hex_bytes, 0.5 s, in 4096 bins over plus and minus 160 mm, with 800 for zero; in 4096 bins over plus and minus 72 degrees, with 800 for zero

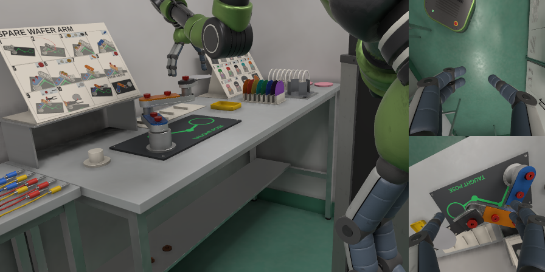R -64 169 1309, 0 100 0, -77 0 -64, 118, tips 0 -68 145, 12 67 147, -12 67 147. L 127 172 176, 0 100 0, 60 0 -80, 40, tips 0 29 145, 12 -28 146, -12 -28 147. Base. Camera 403, -2 30 95, 100 6 0

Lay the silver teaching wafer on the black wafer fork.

81281D80B8077FE7EE0F6800800800800800800800800800800800800800800800AE5800800800800800800800800800800800800
